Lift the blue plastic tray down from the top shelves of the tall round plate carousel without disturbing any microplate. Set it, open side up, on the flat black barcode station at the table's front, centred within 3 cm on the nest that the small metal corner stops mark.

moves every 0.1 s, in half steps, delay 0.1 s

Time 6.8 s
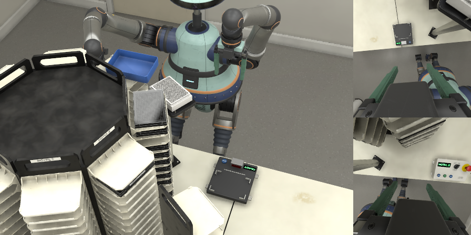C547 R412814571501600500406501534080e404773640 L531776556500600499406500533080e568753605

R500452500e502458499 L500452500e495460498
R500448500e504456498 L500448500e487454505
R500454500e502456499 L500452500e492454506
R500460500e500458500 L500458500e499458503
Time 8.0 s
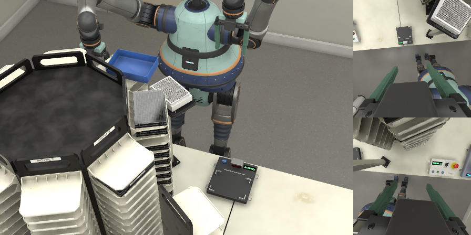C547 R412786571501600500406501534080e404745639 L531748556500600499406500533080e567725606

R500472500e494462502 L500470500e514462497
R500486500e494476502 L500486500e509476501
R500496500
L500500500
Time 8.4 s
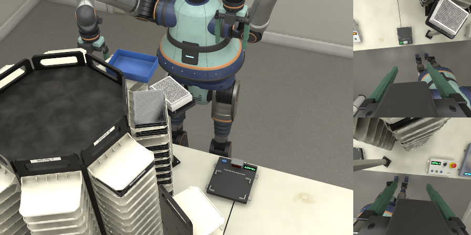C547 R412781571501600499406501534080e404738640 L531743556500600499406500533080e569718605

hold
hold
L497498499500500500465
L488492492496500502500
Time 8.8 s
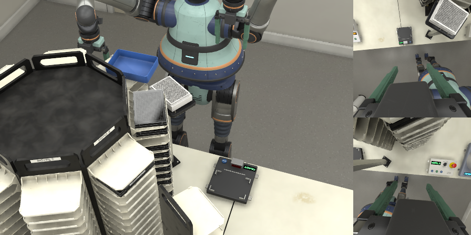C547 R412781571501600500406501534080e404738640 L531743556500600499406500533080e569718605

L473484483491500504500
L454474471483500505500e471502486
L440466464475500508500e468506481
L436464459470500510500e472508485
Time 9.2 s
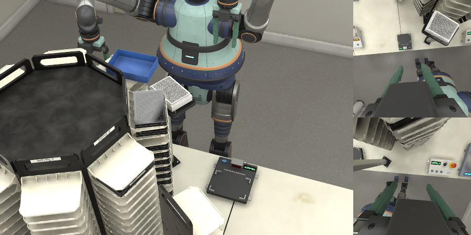C547 R412780571501600499406501534080e404738640 L523739551497599490406500533046e564718604

L438466459466500512500e480506489
L441466461464502513500e489504494
L444468464465502514500e496502495
L444468464467500514500e498504494
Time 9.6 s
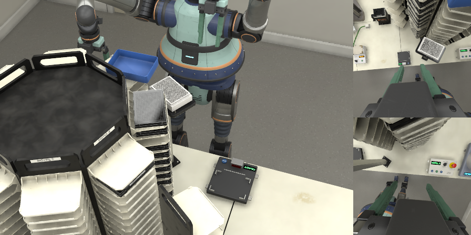C547 R412781571501600500406501534080e404738640 L510731543488593466406501534045e559720601

L446470464466500512500e496502495
L447470466466500512500e497502497
L445468466467502514500e497502499
L443468465467502514500
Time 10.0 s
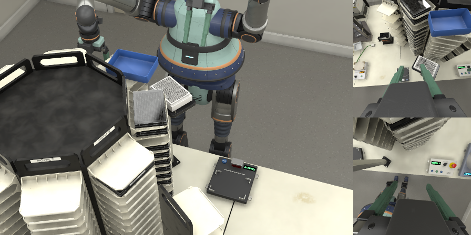C547 R412781571501600500406501534080e404738640 L499725535480580444406500534045e558720600

L441468461464500513500
L434466460466500512500
L429462458468502511500
L431464459474500511500
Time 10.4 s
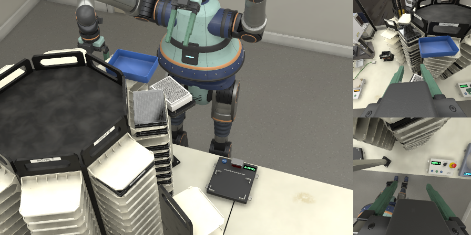C547 R412781571501600499406501534080e404738640 L485717527473562426406500534045e554720600

L437470463481500508500
L452478472489500505500
L470486484
L488492492
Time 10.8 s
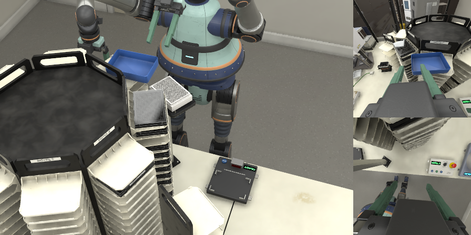C547 R412781571501600500406501534080e404738640 L473712520471552420406500534045e540723599

L497498497
hold
hold
L500498500
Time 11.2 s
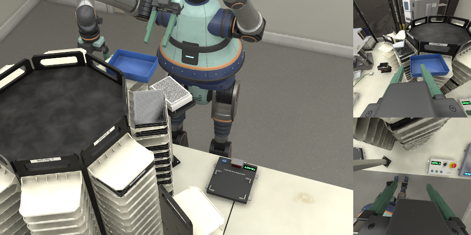C547 R412781571501600500406501534080e404738640 L472711520471552420406500534045e536725598

hold
hold
L498516486
L497532471501500497500
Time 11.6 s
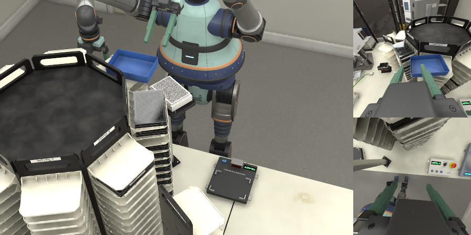C547 R412781571501600499406501534080e404738640 L472711519471551419406500534045e536725598

L493544457
L491550452501500497500
L490544459
L491534467499500498485
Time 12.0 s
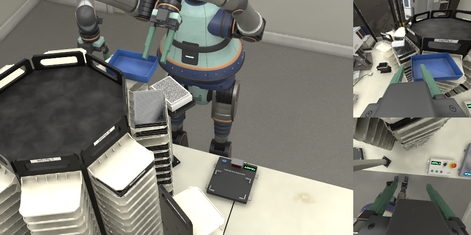C547 R412781571501600500406501534080e404738640 L470721510472553420406501534045e536728594

L493522477
L493518483
L496512491
L498504496
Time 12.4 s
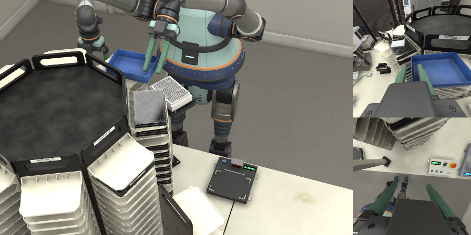C547 R412781571501600499406501534080e404738640 L469726505472553420406502534030e534731591

hold
L500498500500502500470
L500500500
hold
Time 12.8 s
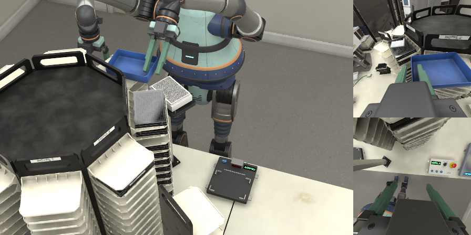C547 R412781571501600499406501534080e404738640 L469726505472553420406502535024e534731590

hold
hold
hold
hold
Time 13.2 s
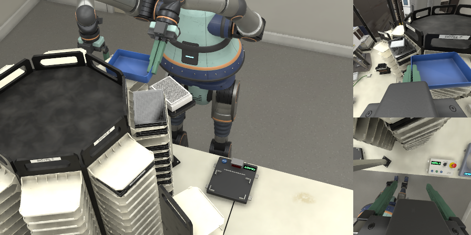C547 R412781571501600500406501534080e404738640 L469726505471553420406502535002e535731590

hold
L502488506
L505476513
L511466521
L516464528
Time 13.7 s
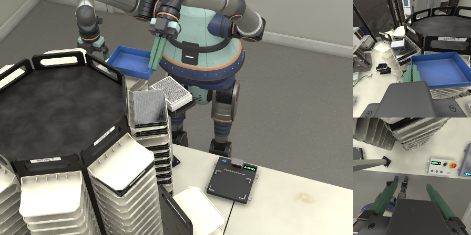C547 R412781571501600500406501534080e404738640 L470723507471553420406502535002e534731591

L520470527
L517478521
L512490513
hold
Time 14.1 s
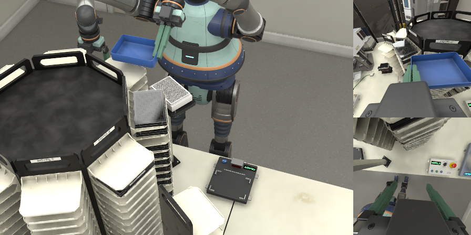C547 R412781571501600500406501534080e404738640 L473717512471552420406502535002e537727594

hold
hold
L523500497
L549500493
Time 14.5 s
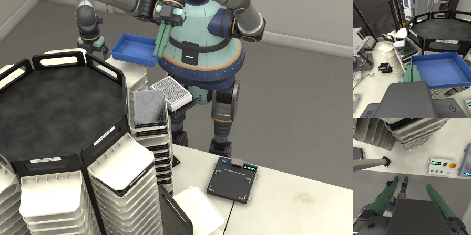C547 R412781571501600500406501534080e404738640 L474717512471553420406502535002e538727594

L579498492501498502500e583480503
L596500491e595484504
L606500489e602496497
L607502487e598510490
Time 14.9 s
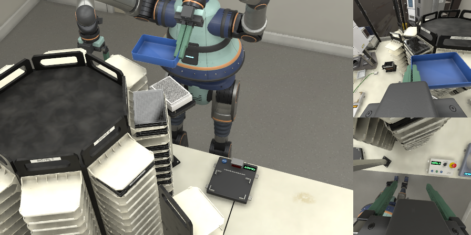C547 R412781571501600499406501534080e404738640 L491717510472552419406502534002e554723594

L611502487500500500500e595516496
L608508488e591524495
L606516489500498500500e590532493
L605528487e589540496
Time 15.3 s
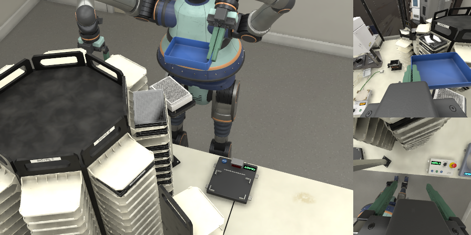C547 R412781571501600500406501534080e404738640 L515718508472552419406502534002e575726593

L601542487499498503500e590552493
L592556488e586560495
L579572492e581560502
L566586492e574568502
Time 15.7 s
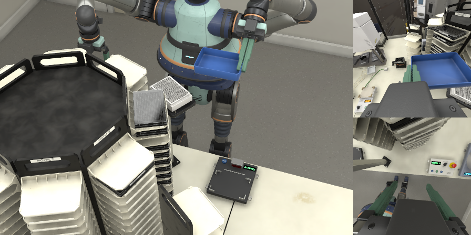C547 R412781571501600500406501534080e404738640 L536728505472551419406501533002e595737592

L550594495e564572498
L537602496500498500500
L523606499
L513608501501500502500
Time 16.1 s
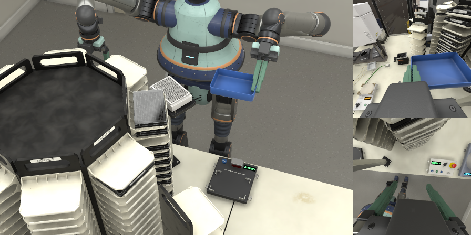C547 R412781571501600500406501534080e404738640 L546749504473550418405501532002e609752592

L507610501
L503612501
L500610500
L498610501e519540510
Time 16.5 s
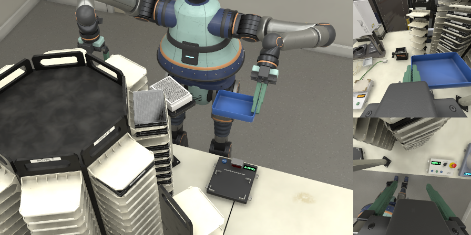C547 R412781571501600500406501534080e404738640 L547773504473550418405500532002e617765593

L499608503e515532511
L501610502e514540507
L501610502
L501608502
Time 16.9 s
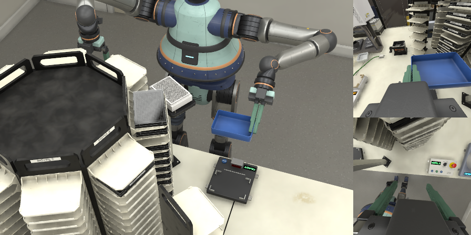C547 R412781571501600500406501534080e404738640 L547797503473550418405501532002e620774595

L501610502
L501610502
L501610502501500502500e495526489
L501604502e491526484
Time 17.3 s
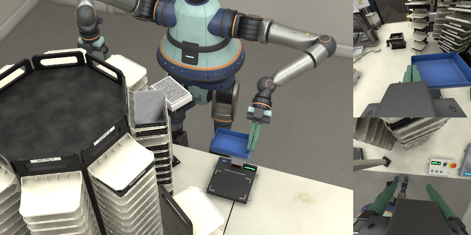C547 R412781571501600499406501534080e404738640 L547821504473550418405501532002e621780595

L500570500e492520486
L498534501e495508493
L501516502
L500514500
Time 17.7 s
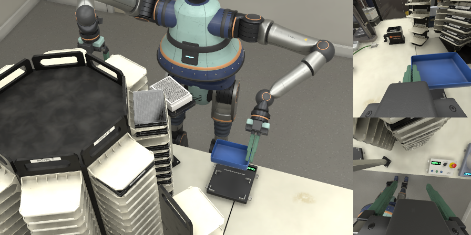C547 R412781571501600500406501534080e404738640 L547834504472550418405500532002e620784593

L500518500
L500518500
Re499500498 L498516501e499512498
Re499500498 L498514501e500520500
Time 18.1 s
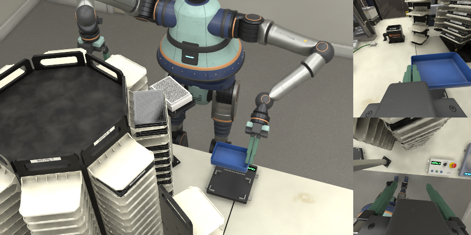C547 R412781571501600500406501534080e404738640 L547838504472550418405500532002e619784592

L502518499e502522504
Re500504500 L500516500e502526504
L496514500e500534506
L498516501e501538508
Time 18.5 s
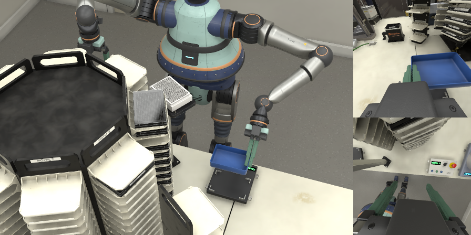C547 R412780571501600500406501534080e404739640 L547841504472550418405500532002e619789592

L502518499e503540512
L502518499498500501500e501542513
L500518500e500548515
L498520501e495554515
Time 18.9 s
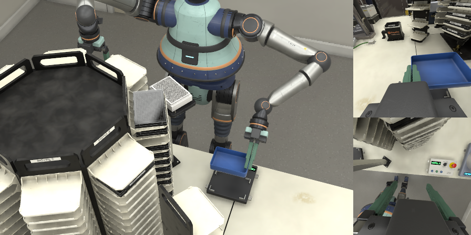C547 R412781571501600500406501534080e404738640 L547845504472550418405500532002e620798594

L502520499e494554518
L501518497e491550515
L502520499e492546516
L500520500e490546517
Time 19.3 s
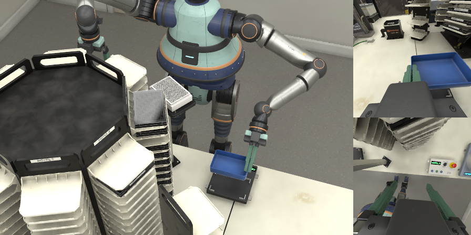C547 R412781571501600500406501534080e404738640 L547850504472550418405500532002e619809597

L500522500e489548520
L500524500e483552522
L502524499497500499500e483550522
L502516499e488532513
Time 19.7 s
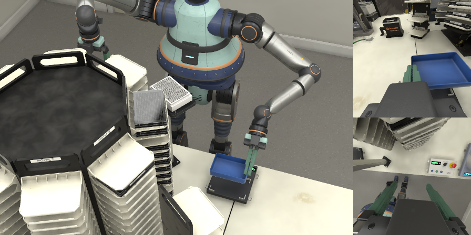C547 R412780571501600500406501534080e404738640 L547855504472550418405500532002e616819602

Le493514505
hold
hold
L498504501
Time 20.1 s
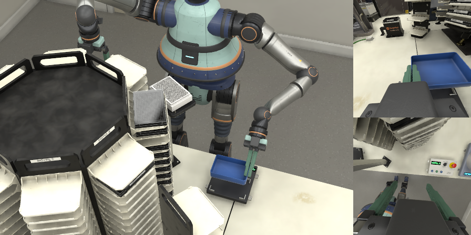C547 R412781571501600500406501534080e404738640 L547857504473550418405501532002e614823604

L499520498e485528511
L502540495e472552522
L506556493e463564530
L506566493e457564533
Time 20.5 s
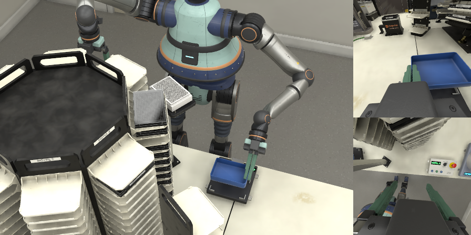C547 R412781571501600500406501534080e404738640 L548863503472550418405501532002e612829606

L505554496e461548527
L502540499e472534520
L500524500e481520512
L501518502e488514507
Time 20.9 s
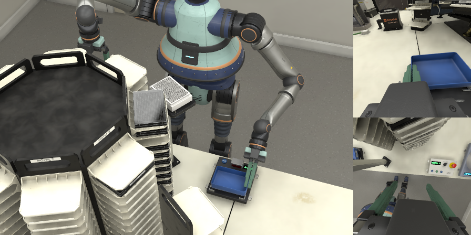C547 R412781571501600500406501534080e404738640 L548874502472550418405501532002e604839612

Le493506503
L500502500
hold
hold
L498500501500500500528
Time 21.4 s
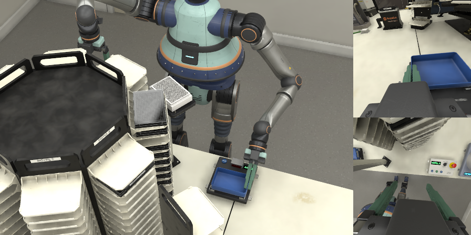C547 R412781571501600500406501534080e404738640 L548875502472550418405501532002e602841613

hold
L500500500
hold
hold
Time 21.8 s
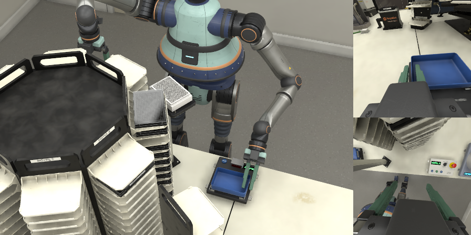C547 R412781571501600500406501534080e404738640 L548875502472550418405501532022e602841613

hold
L501496502500500500540
L502480510500500500540
L506458519500500500540
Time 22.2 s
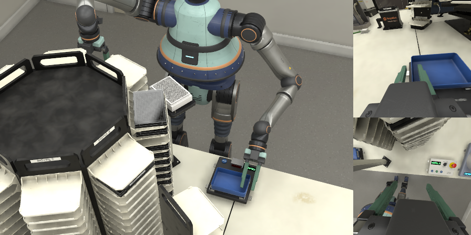C547 R412781571501600500406501534080e404738640 L548875502472550418405501532032e602841613

L511434532502500499539
L516418543
L517412551
L517418551e543462526
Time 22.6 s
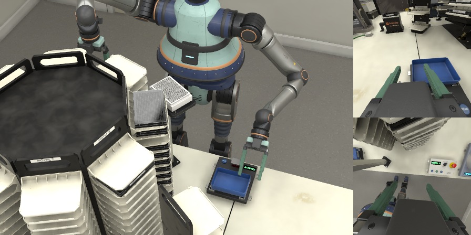C547 R412781571501600500406501534080e404738640 L551862509473551418405501532068e610835616

L514434544
L508454531
L504476516
hold
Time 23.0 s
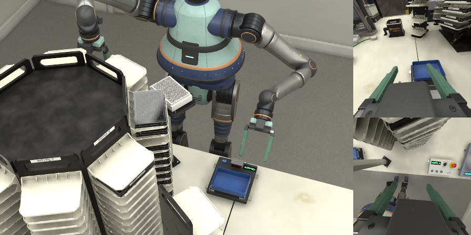C547 R412781571501600500406501534080e404738640 L553848518473551418405501532080e617828620

hold
hold
hold
hold
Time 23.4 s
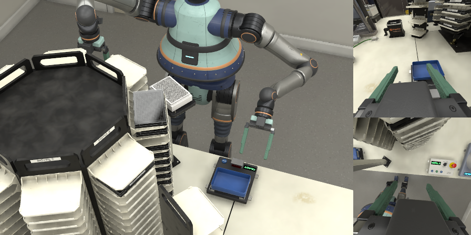C547 R412781571501600500406501534080e404738640 L554847519473551418405501532080e618828620

hold
hold
hold
hold
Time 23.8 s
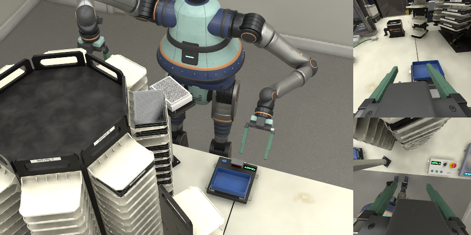C547 R412781571501600500406501534080e404738640 L554847519473551418405501532080e618828620

done
